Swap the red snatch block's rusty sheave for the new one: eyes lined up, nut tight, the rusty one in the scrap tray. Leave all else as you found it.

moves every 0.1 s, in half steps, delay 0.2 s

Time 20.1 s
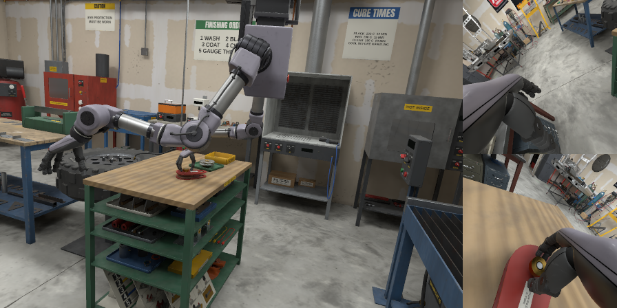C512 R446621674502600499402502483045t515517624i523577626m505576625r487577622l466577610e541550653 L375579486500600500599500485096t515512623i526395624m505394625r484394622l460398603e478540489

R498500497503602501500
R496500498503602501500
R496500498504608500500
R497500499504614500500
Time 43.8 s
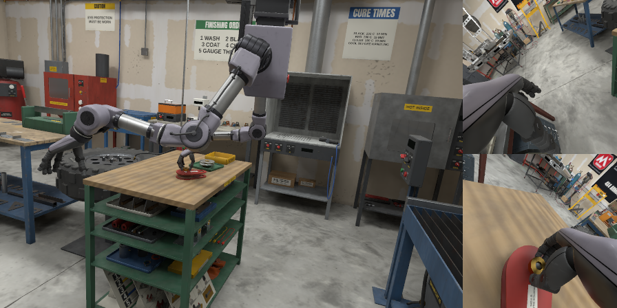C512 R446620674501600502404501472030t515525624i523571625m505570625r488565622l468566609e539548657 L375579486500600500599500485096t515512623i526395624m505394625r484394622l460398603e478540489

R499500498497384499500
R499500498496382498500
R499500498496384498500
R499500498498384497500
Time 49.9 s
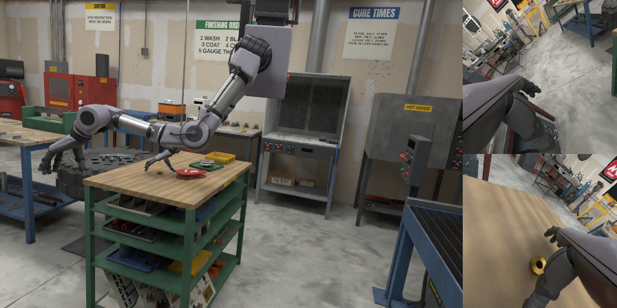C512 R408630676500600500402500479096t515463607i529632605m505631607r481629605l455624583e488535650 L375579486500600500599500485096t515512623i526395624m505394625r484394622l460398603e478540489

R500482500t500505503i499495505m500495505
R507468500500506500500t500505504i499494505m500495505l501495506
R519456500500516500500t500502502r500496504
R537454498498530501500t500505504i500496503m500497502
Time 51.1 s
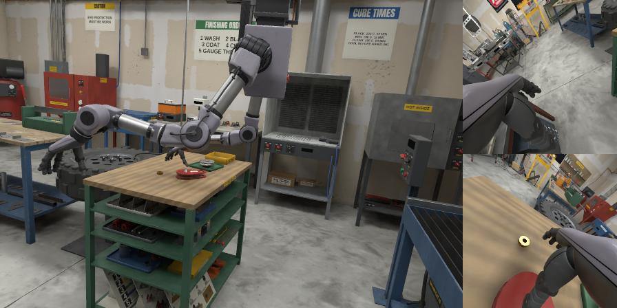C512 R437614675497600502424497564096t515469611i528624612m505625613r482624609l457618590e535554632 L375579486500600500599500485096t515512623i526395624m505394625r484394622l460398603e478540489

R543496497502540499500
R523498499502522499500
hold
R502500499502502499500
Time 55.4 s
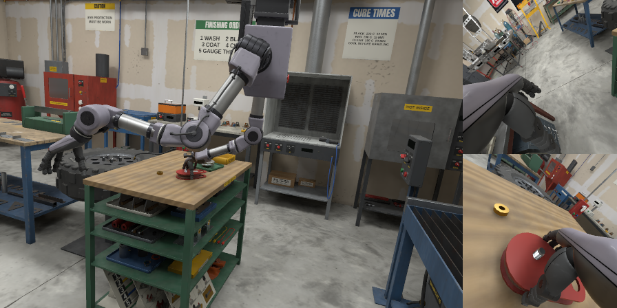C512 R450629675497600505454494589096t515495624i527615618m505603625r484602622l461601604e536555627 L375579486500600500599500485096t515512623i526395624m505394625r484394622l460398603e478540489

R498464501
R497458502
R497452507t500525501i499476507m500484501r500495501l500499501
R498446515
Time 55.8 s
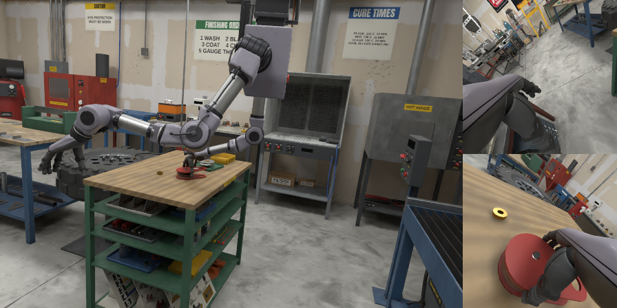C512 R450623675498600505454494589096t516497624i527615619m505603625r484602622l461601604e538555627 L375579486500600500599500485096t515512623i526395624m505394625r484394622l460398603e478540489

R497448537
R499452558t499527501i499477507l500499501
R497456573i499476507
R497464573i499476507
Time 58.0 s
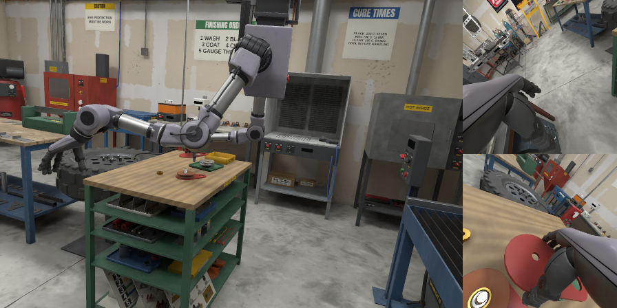C512 R450608695497600505454494589096t515496624i527614619m505603626r484601622l461600604e540552645 L375579486500600500599500485096t515512623i526395624m505394625r484394622l460398603e478540489

Ri499479506r500495501l500499501 Lt500501500i500498500
Ri499479506r500494501 Lt500507497i501491495m500495497r500498499
Ri499478507r500494501 Lt500516492i502481489m500490494r499492495l499495497
Ri499478507r500494501l499501499 Lt500520488i503477484m500482488r498483489l497487490
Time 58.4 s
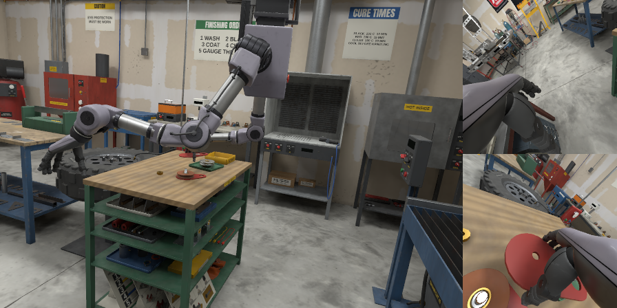C512 R450608695497600505454494589096t516495624i527616619m505604625r484602622l461600604e540552645 L375579486500600500599500485096t515514622i526393624m505393625r484393622l460398603e478540489

Ri499478507r500494501 Lt500518487i502481484m500482487r498481487l496481483
Ri500479506m500484500r500495501 Lt500511491i501489489m500483486r498482486l496482482
Rt499525501i500479506r500495501l499502499 Li501495493m500491492
Ri500479506r500495501l499502499 Lt500502498m500495495r499494494
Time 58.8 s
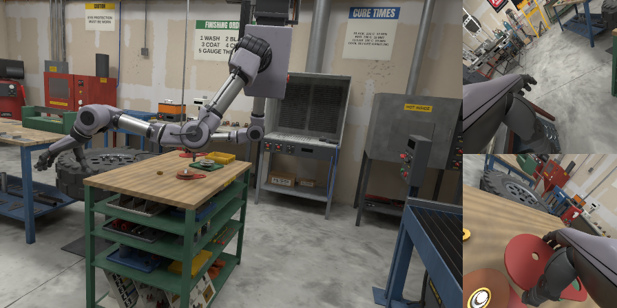C512 R450608695497600505454494589096t516497624i527615619m505603625r484601622l461601603e540552645 L375579486500600500599500485096t515536609i529370607m505372610r482373608l456381589e478540489

Ri500480506r500495501
Ri500480506r500495501 Lm500499499l500499499 B500498498
Ri500479507r500494501 B501493494
Ri500479507r500493501 B502486487
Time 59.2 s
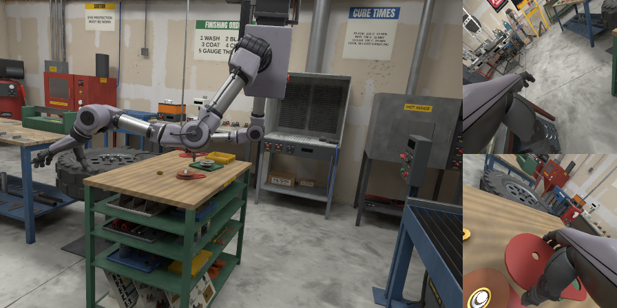C512 R450608695497600505454494589096t516495624i527615619m505603625r484602622l460603602e540552645 L375579486500600500599500485096t515537607i529368604m505367605r481367602l455375582e478540489

Ri500480506r500494501 B503477479
Ri500480506r500496501 B504470472
Ri500480506r499497501 B505463467
Ri500481506r500496501 B505457461
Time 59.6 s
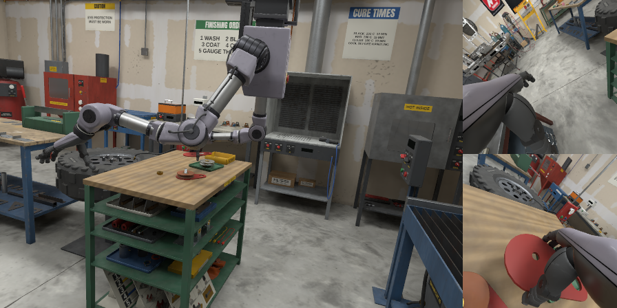C512 R458608709498600505459494591096t515496624i527615619m505603625r484601622l460603602e545552654 L370579505500600500598500479096t515537607i529368604m505367605r481367602l455375581e474540502

Ri500480506r500493501 B506451455
Ri500480507m500484501r500493502 B506446450
Ri500480507r500493502 B506440446
Ri500481506r500494501 B506437443
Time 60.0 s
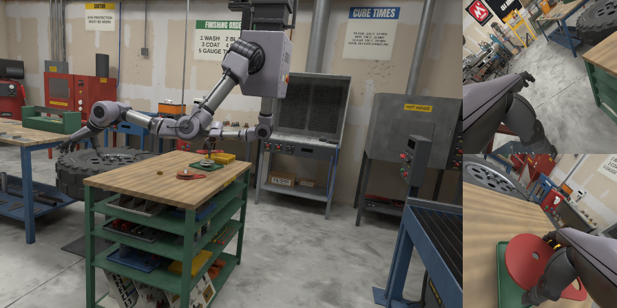C512 R478608739498600505472494596096t515496624i527615619m505603625r484601622l460603602e557552673 L364579548500600500594500466096t515537607i529368604m505367605r481367602l455375581e467540532

Ri500481506r499495501 B507434440
Rt499526501i500481506r499495501 B507430436
R500494504i500481506r499495501 B507429435
Ri500481506r499494501 B507430436
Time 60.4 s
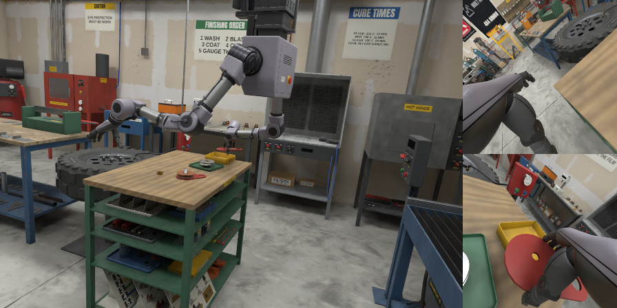C512 R513608776499600506490494599096t515495624i527615619m505603625r484601622l460603602e579552697 L366578609500600500586500450096t515537607i529368604m505367605r481367602l455375581e464540574

Ri500481506r500494501 B507430436
Ri500481506r500494501 B506430436
Ri500481506r500493501 B506432438
Rt500525501i500482506r499493501 B506435441
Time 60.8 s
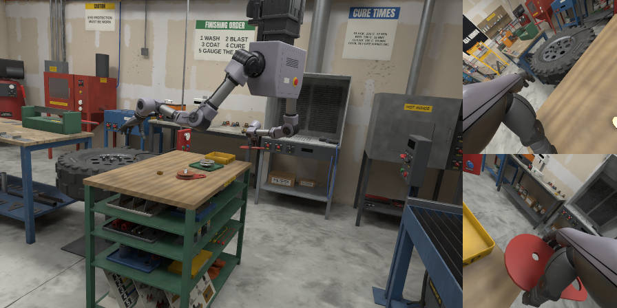C512 R557607808500600506509494599096t514497624i527615619m505603625r484601622l460603602e606552717 L381579673500600500575500434096t515537607i529368604m505367605r481367602l455375581e470540620

Ri500482506r499493501 B507439444
Ri500482506r499493501 B506443447
Rt501527501i500482506r499493502 B506447451
Ri500481506r499493502 B505452456
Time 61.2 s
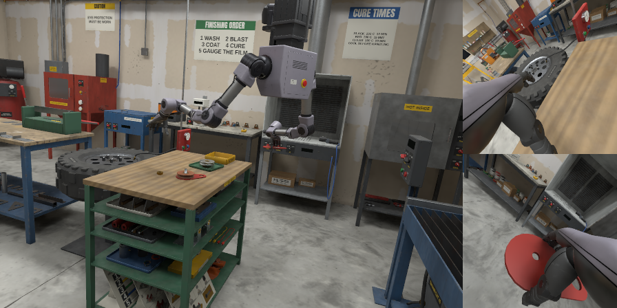C512 R601607828501600506526494596096t515495624i527616619m505604625r484602622l460603602e633552730 L403579725500600500562500422096t515537607i529368604m505367605r481367602l455375581e482540657

Ri500481506r499493502 B505459462
Rt500526501i501482506r499494501 B505466469
Ri501482505r499494501 B504473475
Ri501483506r499494501 B503480482
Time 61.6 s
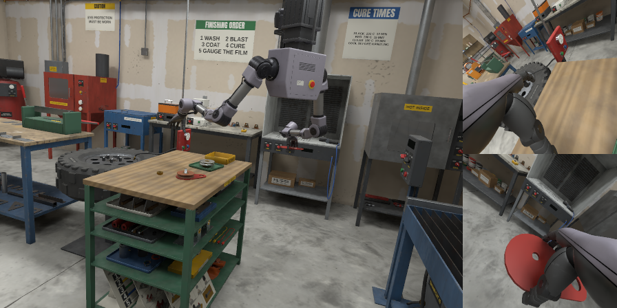C512 R632607837502600505537494593096t515496624i527615619m505603625r484601622l460603602e652552736 L424579758500600500553500415096t515537607i529368604m505367605r481367602l455375581e494540682

Ri501483506r499494501 B502488489
Ri501482506r499493501 B501495495
Ri501481506r499493502
Rt500526501i501481507m500483501r499492502
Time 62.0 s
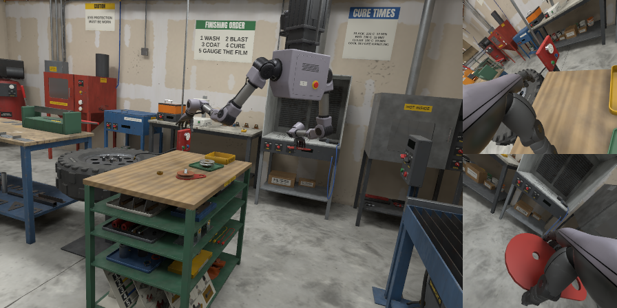C512 R643607840502600505541494591096t515496624i527616618m505604625r484602622l460603602e659552738 L432579769500600500549500413096t515537607i529368604m505367605r481367602l455375581e498540689

Ri501482506r499493501
Ri501483505r499494501
Ri501483505r499494501
Ri501483505r499494501
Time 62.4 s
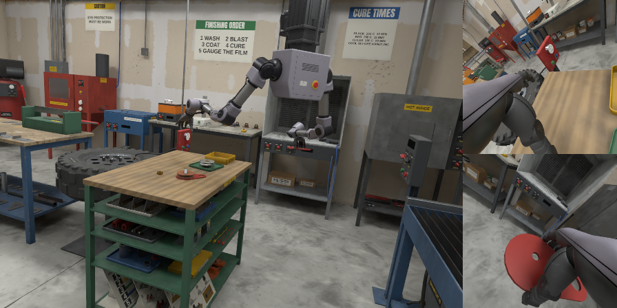C512 R642607839502600505541494591096t515496624i527615619m505603625r484601622l460603602e658552737 L431579768500600500549500413096t515537607i529368604m505367605r481367602l455375581e498540689

Ri501483506r499494501
Ri501483506r499494501
Ri501483506r499493502
Ri501482506r499493502 L502500499t500499501i500501502m500501502r500502502l500502503
Ri501482506r499493502 L502504489500502500500t500495503i499505505m500505505r501505505l501504506
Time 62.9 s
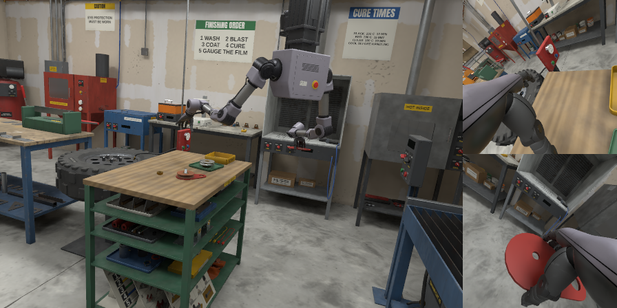C512 R642608839502600505541494591096t515495624i527616618m505604625r484602622l460603602e658552738 L431579768500600500549500413096t515537607i529368604m505367605r481367602l455375581e498540689

Ri501482506r499493502 L505508473500506500500r501505505
Ri501482506r499494501 L507516448500510500500t500495504i499506505m500505505r501506505l501504505
Ri501483506r499494501 L511526424499514498500t500498502i500501501m500501501l501503503
Ri501483506r499494501 L515532403499520498500t500490506i500506503m500504501r500503502
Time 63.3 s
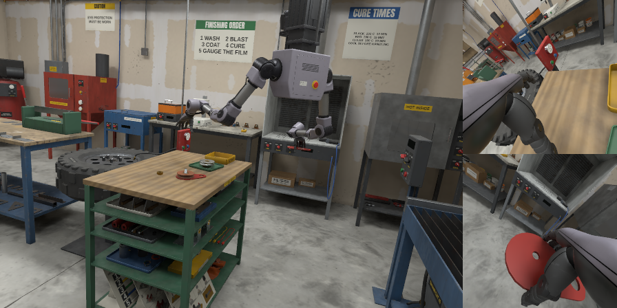C512 R642607840502600505541494591096t515495624i527616618m505604625r484603623l460603602e658552738 L432580765500600500547500412096t515533610i528373609m505371610r482372607l456379587e498541682

Ri501483506r499493502 L515534393501522497500t500499500i500502502m500503502l500501501
Ri501483506r499493502 L517536388500522496500t500494503i500504502m500503502
Ri501483506r499493502 L517538388500522496500t500504497i500498499m500499500
Ri501483506r499494501 L518538387499522498500t500503498i500499500m500500501
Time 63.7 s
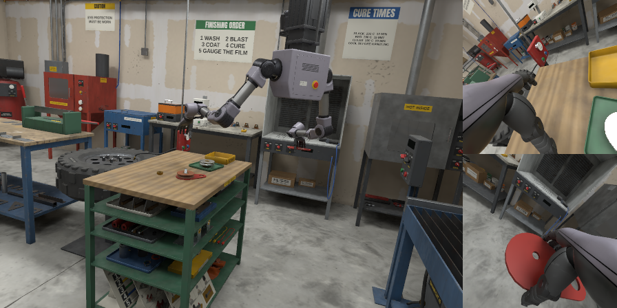C512 R642608839502600505541494591096t515495624i527616618m505604625r484603623l460603602e659552738 L435587743500600499534499406096t515528613i528377612m505375612r482375609l456381589e494536655

Ri501483506r499494501 L517536388499522498500
Ri501483506r499494501 L518536387500524496500
Rt499527501i501483506r499493502 L516534391500522496500
Ri501483506r499493502 L517536388499522498500
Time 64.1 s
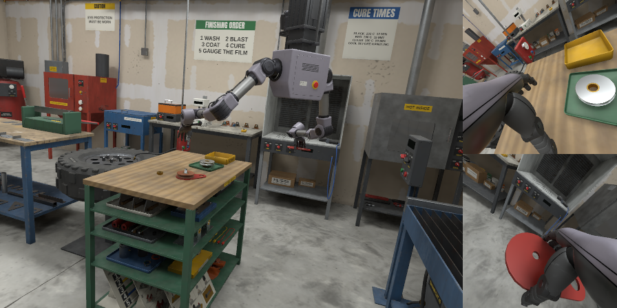C512 R642608839502600505541494591096t515495624i527616618m505604625r484603623l460603602e659552738 L439595719501600498517498401096t515530611i528376612m505375613r482375609l457381590e488521632

Ri501483506r499493502 L517538385499522498500
Ri501483506r499494501 L516536386498522497500
Ri501483506r499494501 L516534391498522497500
Ri501483506r499494501 L515532401499520498500
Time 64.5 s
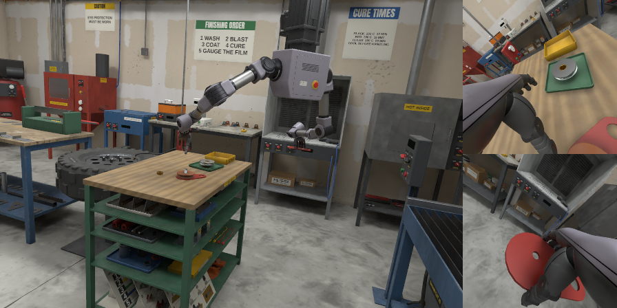C512 R642608839502600505541494591096t515495624i527616618m505604625r484603623l460603602e658552738 L443603694502600497500497400096t515531611i528376612m505375614r482375609l457381590e483503623

Ri501483506r499493502 L512528414499518498500
Ri501483506r499493502 L509520440498512497500
Ri501483506r499493502 L506512465499506498500
Ri501483506r499494501 L504506483499504498500
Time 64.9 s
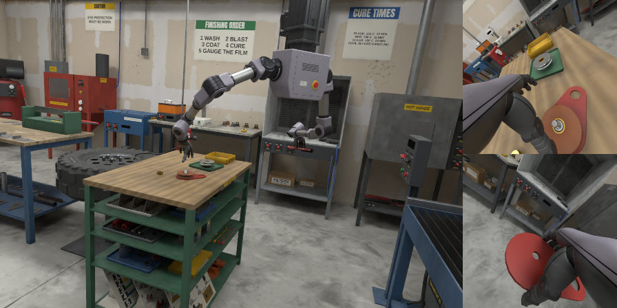C512 R642608839502600505541494591096t515495624i527616618m505604625r484603623l460603602e658552738 L446609674502600496486496401096t515531611i528376612m505375614r482375609l457381590e482499621

Ri501483506r499494501
Ri501483506r499494501
Ri501483506r499493501 L501500502
Ri501483506r499493502
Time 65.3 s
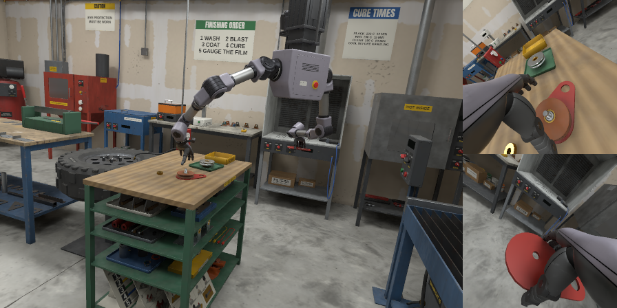C512 R642607839502600505541494591096t515495624i527616618m505604625r484603623l460603602e658552738 L446610670503600495483496401096t515531611i528376612m505375614r482375609l457381590e482500621

Ri501483506r499493502
Ri501483506r499493502
Ri501483506r499494501
Ri501483506r499494501
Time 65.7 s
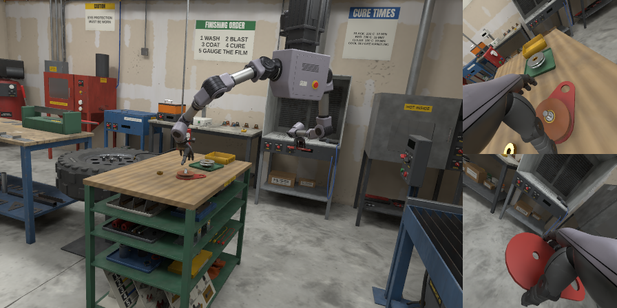C512 R642608839502600505541494591096t515495624i527616618m505604625r484603623l460603602e658552738 L447610670503600495483496401096t515531611i528376612m505375614r482375609l457381590e482500621

Ri501483506r499494501
Ri501483506r499493502 L500502500
Ri501483506r499493502 L501512502
Ri501483506r499493502 L501528502
Ri501483506r499494501 L500548500
Ri501483506r499494501 L498562501499500503500
Ri501483506r499494501 L499562503
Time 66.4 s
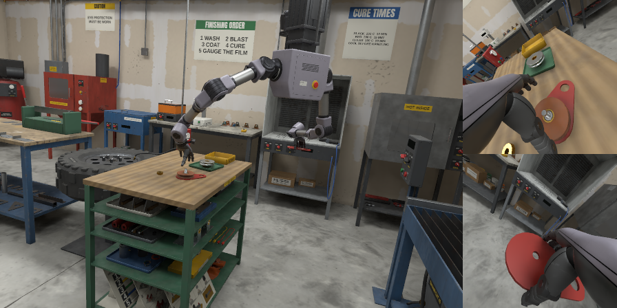C512 R642608839503600505541494591096t515495624i527616618m505604625r484603623l460603602e658552737 L446614670503600495483496401096t515531611i528376612m505375614r482375609l457381590e486508622

Ri501483506r499493502 L501550502
Ri501483506r499493502 L500536500
Ri501483506r499493502 L500522500
Ri501483506r499494501
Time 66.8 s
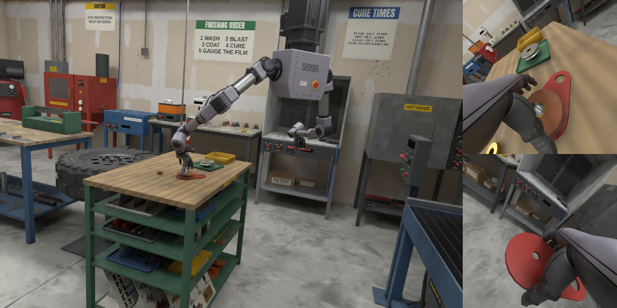C512 R642607839503600505541494591096t515495624i527616618m505604625r484603623l460603602e658552737 L446626671502600495483496401096t515531611i528376612m505375614r482375609l457381590e492521629

Ri501483506r499493501 L500502500
Ri501483506r499493501 Lt500500502i500502502m500502502r500501501l500501501
Ri501483506r499493501 Lt500496505i499506504m500506504r501505504l501504504
Ri501483506r499493502 Lt500491506i499509506m500509506r501508506l502507507
